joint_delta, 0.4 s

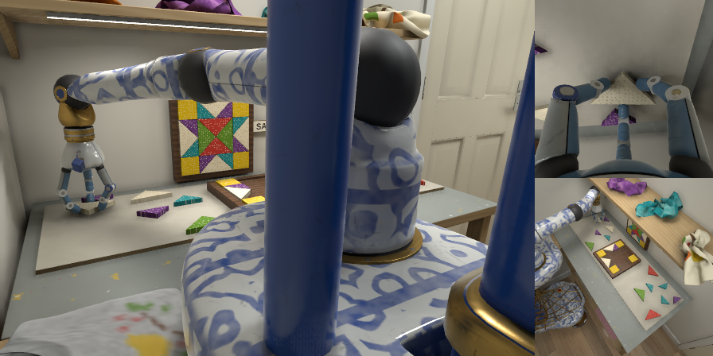R joints -4 88 76 43 -78 81 -7, 642 268 33, 0 0 -100, 60 80 0, 43, tips 0 -30 146, 25 14 146, -26 14 146. Torso joints 545. Base. Camera -238 275 339, 84 -45 -29, -47 -88 2

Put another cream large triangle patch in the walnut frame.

R589464525606497517511485t500502499i496498498m504498498 T501
